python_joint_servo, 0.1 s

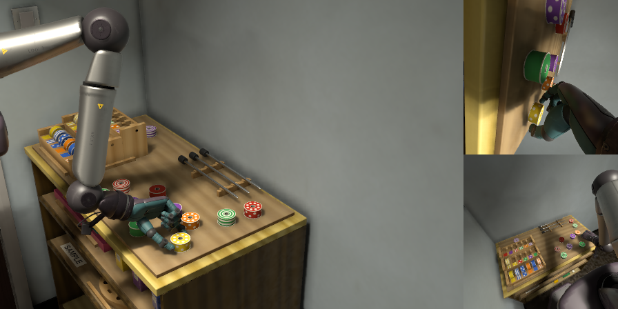R joints 31 79 -22 111 -25 -76 -53, 408 -335 29, 38 -73 -57, 86 50 -7, 33, tips 15 13 124, 15 78 125, 6 44 74, -10 40 66, -22 39 59. Torso joints 721. Base. Camera -114 -1224 784, 54 70 -46, 79 -61 0
arm.servo_j([0.549, 1.372, -0.378, 1.940, -0.445, -1.332, -0.922])
arm.gripper.move(0.033)
arm.move_thumb(0.015, 0.013, 0.124)
arm.move_index(0.015, 0.078, 0.125)
arm.move_middle(0.006, 0.044, 0.074)
arm.move_ring(-0.010, 0.040, 0.066)
arm.move_little(-0.022, 0.039, 0.059)
torso.move(0.721)
base.move(0.000, 0.000, 0.000)

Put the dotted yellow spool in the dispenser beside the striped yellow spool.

arm.servo_j([0.550, 1.380, -0.375, 1.934, -0.442, -1.332, -0.924])
arm.gripper.move(0.027)
arm.move_thumb(0.015, 0.017, 0.124)
arm.move_index(0.015, 0.073, 0.125)
arm.move_ring(-0.010, 0.040, 0.065)
arm.move_little(-0.021, 0.039, 0.059)
